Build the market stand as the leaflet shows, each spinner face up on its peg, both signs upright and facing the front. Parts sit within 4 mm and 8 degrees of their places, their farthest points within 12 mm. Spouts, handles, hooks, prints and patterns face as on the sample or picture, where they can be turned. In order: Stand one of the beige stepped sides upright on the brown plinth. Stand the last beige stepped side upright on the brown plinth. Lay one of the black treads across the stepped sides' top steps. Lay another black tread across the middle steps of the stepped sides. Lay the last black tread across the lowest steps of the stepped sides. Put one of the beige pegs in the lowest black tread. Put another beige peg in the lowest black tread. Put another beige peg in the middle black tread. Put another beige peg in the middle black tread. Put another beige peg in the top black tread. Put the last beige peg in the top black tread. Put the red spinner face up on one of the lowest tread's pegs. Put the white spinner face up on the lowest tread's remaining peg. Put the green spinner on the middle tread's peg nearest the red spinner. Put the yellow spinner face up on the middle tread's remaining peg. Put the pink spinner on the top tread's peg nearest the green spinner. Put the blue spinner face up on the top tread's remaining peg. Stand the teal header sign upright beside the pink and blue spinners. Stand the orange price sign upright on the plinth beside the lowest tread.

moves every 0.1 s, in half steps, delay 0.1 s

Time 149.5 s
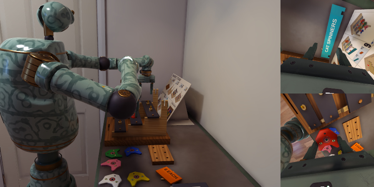C514 R488583482500600500600500495065e488549411 L512589611500600501599499516063e439539608

R481500576500430500500e514498579
R481500576502430499500e509500575
R481500576502432499500e505502575
R481498576502432499500e501500577
R480498577500430500500e497502578
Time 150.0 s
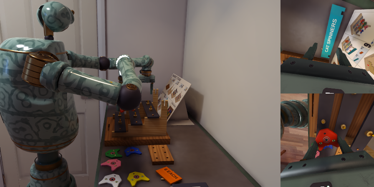C514 R483583503500600499583500555065e492548432 L512589611501600500599499516063e439539608

R480498577501430502500e493500575
R481498576503432501500e488502574
R483500574502432499500e484502572
R481500576502432499500e480502574
R482506573502434499500e475508570
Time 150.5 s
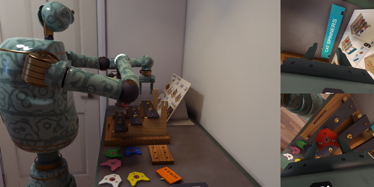C514 R479583523500600499533501594065e489548453 L512589611501600500599499516063e439539608

R484518565502440499500e472518560
R487536551502452499500e468534546
R492552533502468499500e468548527
R496556517502484499500e478542509
R499548506501494502500e489528497
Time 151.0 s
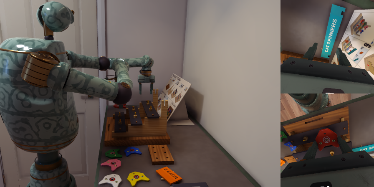C514 R475591537501600499490501599065e482554467 L512589611501600500599499516063e439539608

R500530500
R502512499500500500500
hold
hold
R499504498502500499500
